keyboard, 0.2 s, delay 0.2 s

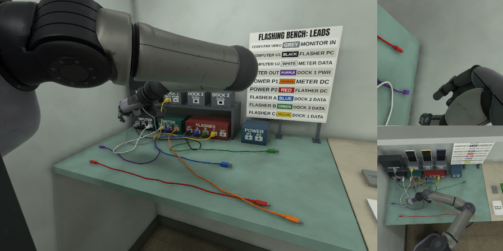R -228 219 726, -28 78 56, -95 -14 -28, 13, tips 13 21 105, 13 57 105, 5 36 63, -8 34 55. Base. Camera 362, -2 33 95, 100 5 0

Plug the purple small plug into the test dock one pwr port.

> f23 w1 x1
